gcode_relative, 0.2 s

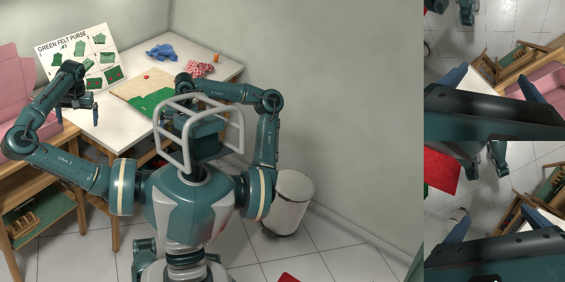R 285 41 259, 0 0 -100, 0 100 0, 110. L 325 399 249, 0 0 -100, 0 100 0, 110. Base. Camera -798 126 1154, 75 -15 -64, -7 -99 14

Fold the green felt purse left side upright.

M100 (base) 37.1 -34.3 4.5
